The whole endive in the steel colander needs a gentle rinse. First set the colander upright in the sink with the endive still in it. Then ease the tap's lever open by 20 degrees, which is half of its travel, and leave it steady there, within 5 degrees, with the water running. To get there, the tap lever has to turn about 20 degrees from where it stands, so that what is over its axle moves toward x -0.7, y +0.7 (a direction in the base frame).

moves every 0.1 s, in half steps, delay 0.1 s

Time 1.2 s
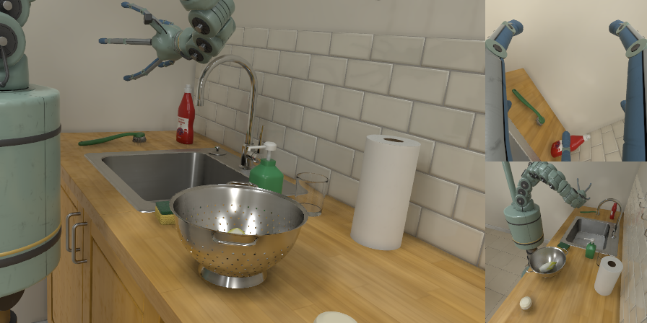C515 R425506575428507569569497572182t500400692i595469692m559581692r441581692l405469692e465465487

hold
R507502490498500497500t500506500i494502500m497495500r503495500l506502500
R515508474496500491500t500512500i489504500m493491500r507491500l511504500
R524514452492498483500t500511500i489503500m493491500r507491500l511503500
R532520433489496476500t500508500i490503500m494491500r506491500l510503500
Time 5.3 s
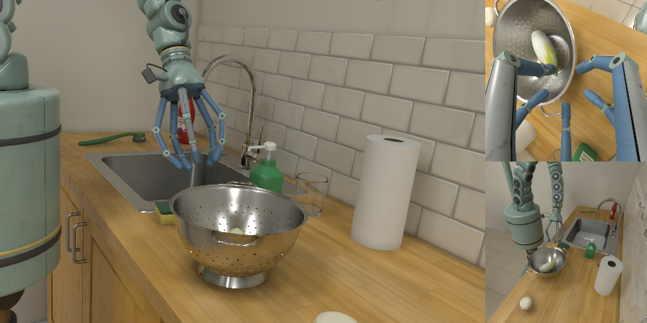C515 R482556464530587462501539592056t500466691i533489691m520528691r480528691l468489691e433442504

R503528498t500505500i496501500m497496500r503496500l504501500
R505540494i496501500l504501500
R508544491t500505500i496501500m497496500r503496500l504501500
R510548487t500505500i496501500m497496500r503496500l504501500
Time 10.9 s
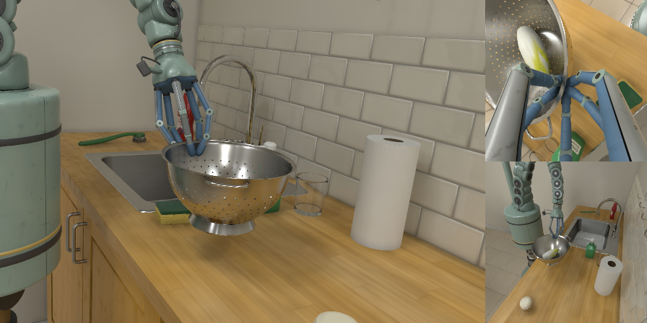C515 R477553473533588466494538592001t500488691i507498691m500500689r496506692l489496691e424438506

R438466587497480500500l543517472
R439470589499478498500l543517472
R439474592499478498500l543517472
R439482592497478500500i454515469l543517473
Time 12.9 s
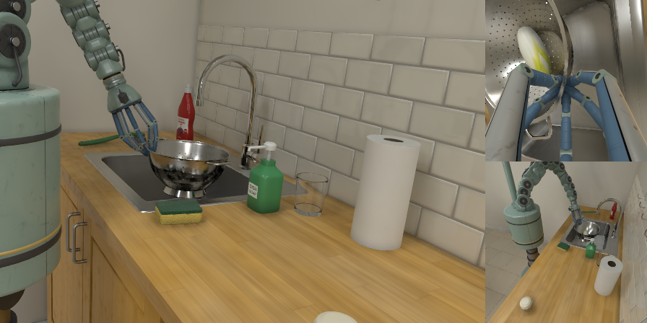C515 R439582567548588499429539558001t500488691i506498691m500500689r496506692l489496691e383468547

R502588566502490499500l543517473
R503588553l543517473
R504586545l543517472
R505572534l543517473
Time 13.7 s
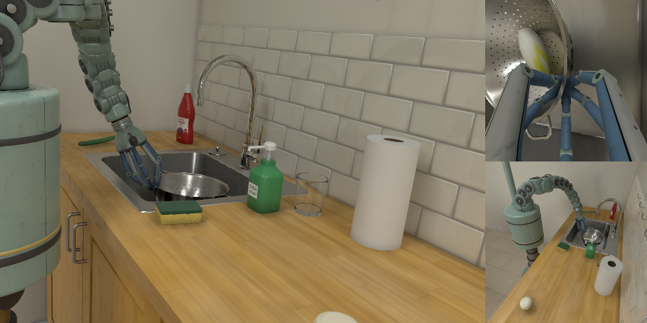C515 R440613587547588503424538553001t500487691i506498691m500500689r496506692l489496691e402500554

Rl543517472
R502504499l543517473
Rl543517473
Rl543517473
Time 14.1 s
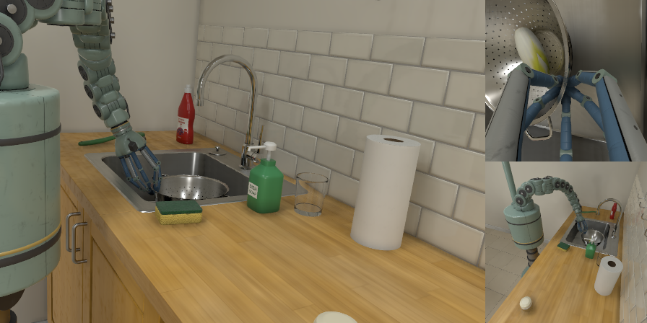C515 R440616587548588503425539553001t500488691i506498691m500500689r496506692l489496691e402503554

R503506500t500523489i465511479m480473480r523468477l533513481
Rt500508497i487504495m493490495r508488494l512505495
R503504498t500499500i501500500m500501500r500501500l499500500
R503502498t500499500m501501500r499501500
R502502499t500498500i501500500m501501500r499501500l499500500
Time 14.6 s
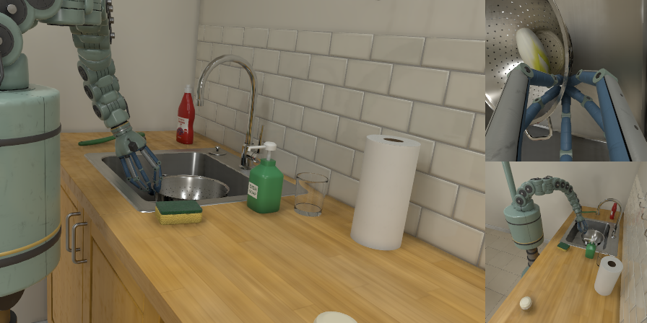C515 R440616587548587504425539553004t500486691i509497692m501501689r494508693l487496692e402504554

Ri500500499m501502500r499501499l499500499
Rt500495499i505498499m505506500r497504499l495498499
R500500500t500487500i512496499m513518501r492511499l489496499
Rt500483500i516495500m515521502r490514499l484495500
Rt500489501m511515502l490497501
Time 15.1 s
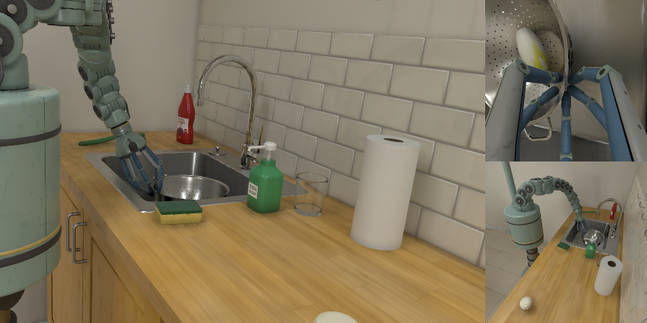C515 R440616587548587504425539553019t500479691i515495691m507509690r490513692l481494691e402504554

Rt500498500i507498500l496499501
R496490498
R489476498t500502500
R486450501
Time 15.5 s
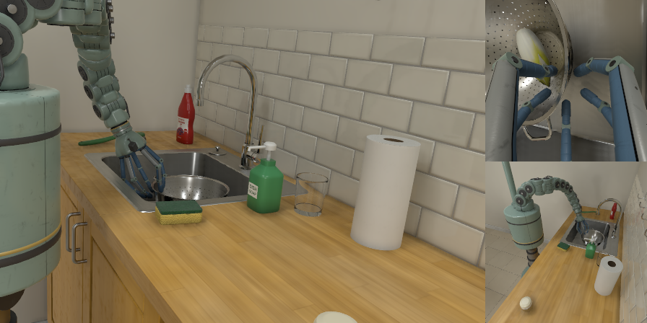C515 R440615586548588503425539553047t500470691i527491691m517524691r483524691l472491692e402503554

R486426501
R503412498500496500500
R528408494501492502500
R555416486501490502500
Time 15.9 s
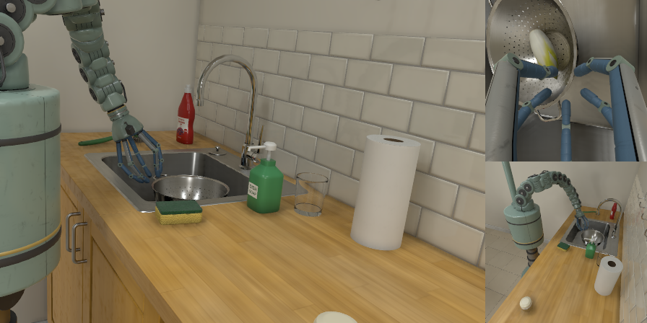C515 R438601586548587505424539552046t500471691i528491691m517524691r483524691l472491692e395490553

R573428477503488500500
R585446466503486500500
R590462457503484500500
R595474453503482500500
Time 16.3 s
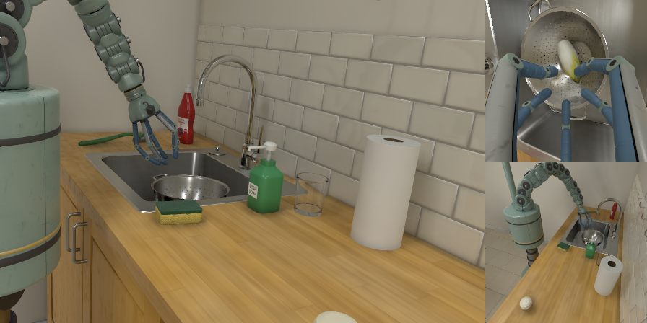C515 R452586582546588511419537546046t500471691i528491691m517524691r483524691l472491692e398474549

R596480452504482502500
R599476458506482501500
R599474468506482501500
R596466485506480501500
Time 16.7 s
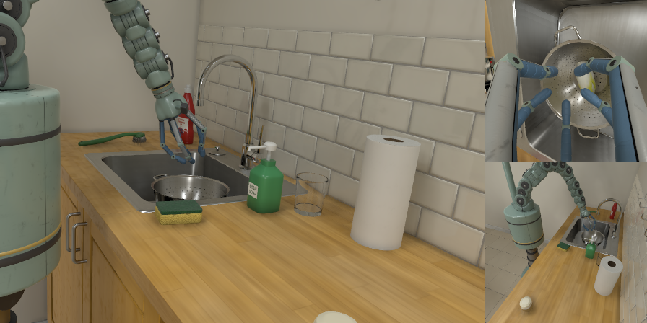C515 R473581573543588520413534536046t500471691i528491691m517524691r483524691l472491692e417466542

R593458497504480502500
R584450511506482501500
R577446525504484499500e580478449
R571446534504484499500
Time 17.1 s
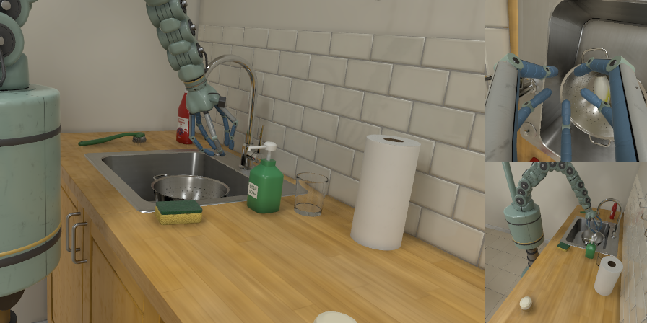C515 R492572573538588529408531525046t500471691i528491691m517524691r483524691l472491692e442459529

R570440542504484499500
R570440550503484500500e530504497
R570438560503484500500e522508526
R564442572504486499500e519516541
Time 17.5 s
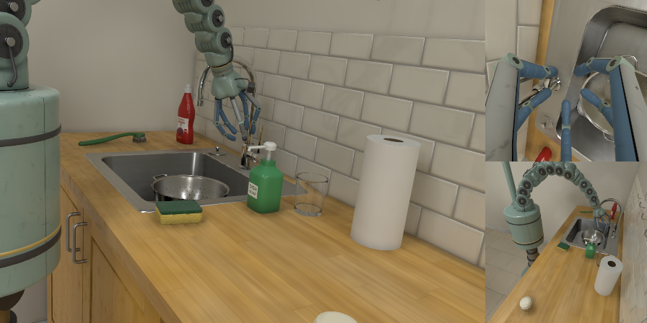C515 R506561581533588535406529516046t500471691i528491691m517524691r483524691l472491692e453459523

R550452570503490498500e516528548
R540466563503492498500e519532541
R528488547e517532529
R517502529e512528519
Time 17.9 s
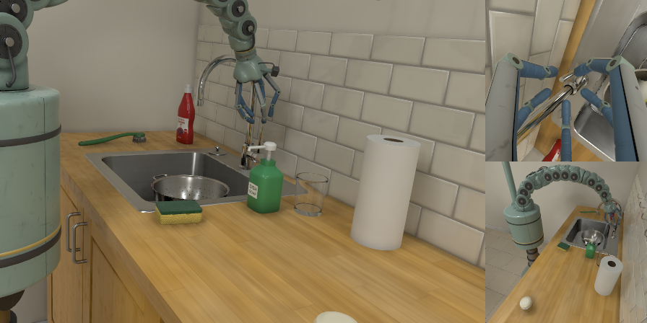C515 R517550595530587539405529508046t500471691i528491691m517524691r483524691l472491692e456464532

R506504515502500499500
hold
hold
R499500498
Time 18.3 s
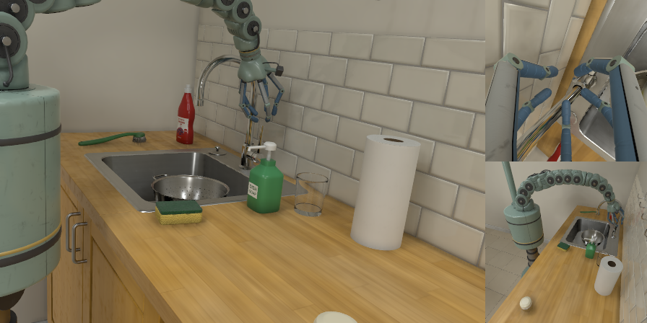C515 R519551600530587540405529507046t500471691i528491691m517524691r483524691l472491692e458468535

hold
hold
hold
R499502498
hold
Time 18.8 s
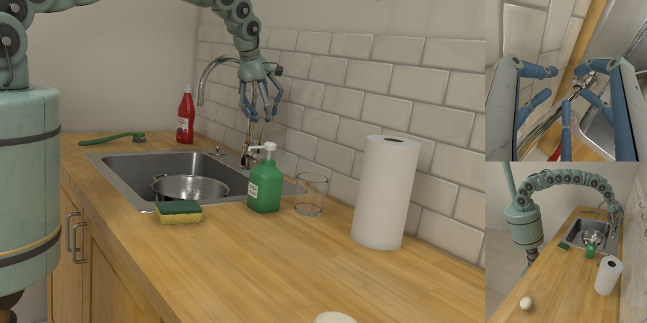C515 R519551599530587540405529508046t500471691i528491691m517524691r483524691l472491692e458468535

hold
hold
R501514502t500504500i496501500m497496500r502497500l505502500
R501530502t500505500r503496500
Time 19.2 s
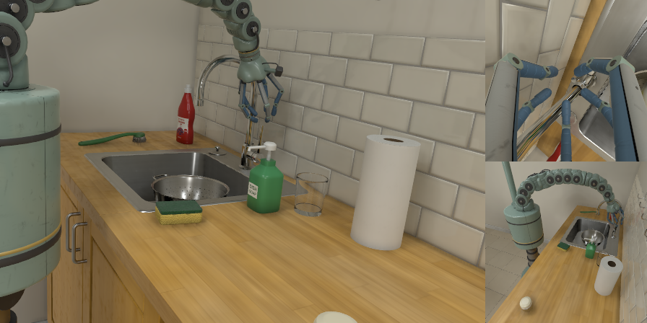C515 R519551599530587540405529508046t500471691i528491691m517524691r483524691l472491692e458468534

R502540499t500505500i496501500m497496500l505502500
R502540499t500505500i496501500m497496500r503496500l505502500
R500536500t500505500i496501500m497496500r503496500l505502500
R501530502t500505500i496501500m497496500r503496500l505502500
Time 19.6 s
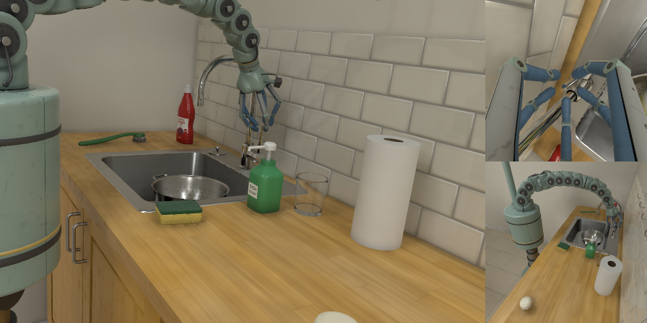C515 R519559599530587540405529507033t500478691i522493691m513518691r486519691l479493692e459472535

R500518500t500504500i496501500m497496500r503496500l505502500
R500506500t500504500i496501500m497496500r503496500l505502500
Rt500504500i496501500m497496500r503496500l505502500
Rt500504500i496501500m497496500r503496500l506502500
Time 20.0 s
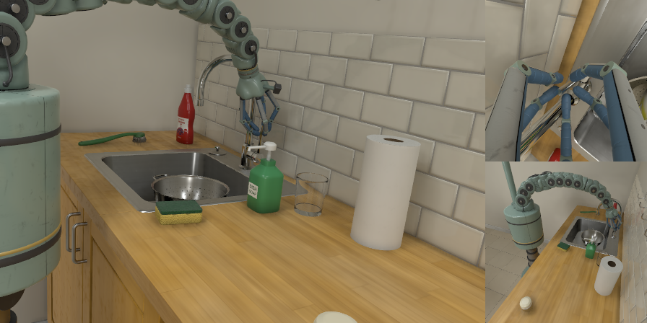C515 R519563599530587540405529508020t500484691i517494691m510513691r490514691l485495692e459475536

Rt500504500i496501500m497496500r503496500l506502499
Rt500504500i496501500m497496500r503496500l501500499
Rt500504500i496501500m497496500r503496500
Rt500505500i496501500m500499500r500500499
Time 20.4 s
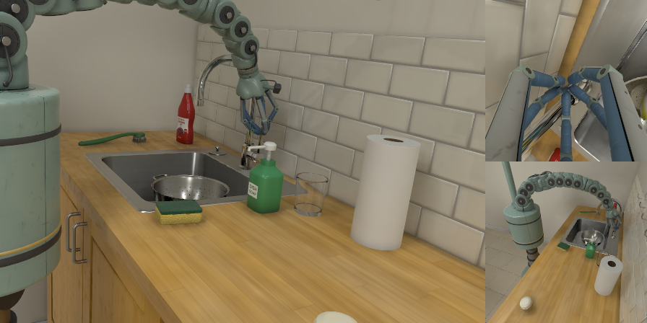C515 R519563599530587540405529508011t500488691i513496691m506509692r493510692l486496692e459475536

Rt500499500i496501500r500500499
R499500498i496501500
R495500496t500499499i495501500
R491500494i495502500
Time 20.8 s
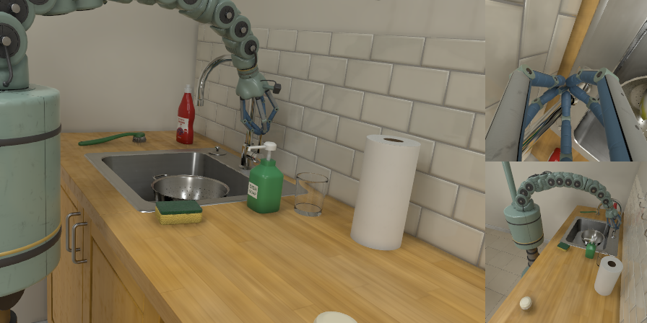C515 R519563599530587540405529508011t500488692i508497692m506509692r492510691l485495692e459475536

R487500492i495502500
R484502492t500504499i495502498m496495498r503497499l508503497
R483502491t500511496i488504494m491488494r508489495l518506493
R482504489t500518492i481506489m486481489r513483490l527509488
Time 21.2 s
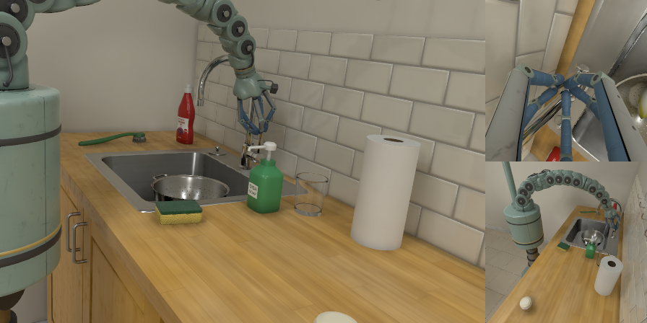C515 R517563598530586540405530508010t500486692i503499691m506508692r494508691l482494693e458472535

R482506489t500518492i481506489m486480488r512484490l528509487
R488504491t500513494i484505491m487482490r511486492l517505492
R488502491t500514494i482506490m486481489r512484491l518506491
R488504491t500501501i502500502m498497500r500500502l500500502
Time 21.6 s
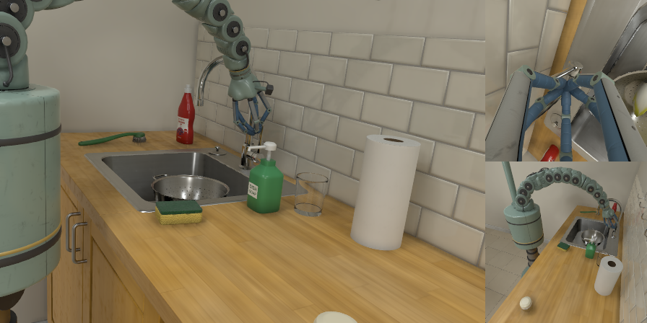C515 R513564596530586540405530508003t500492690i501500689m505506691r496506689l493498689e457470533

R491506494m498497500
R495504496t500503501m497496501r501499502l501500502
Rt500505500m496494499r503496500l505501500
Rt500507500r504495500l506502500
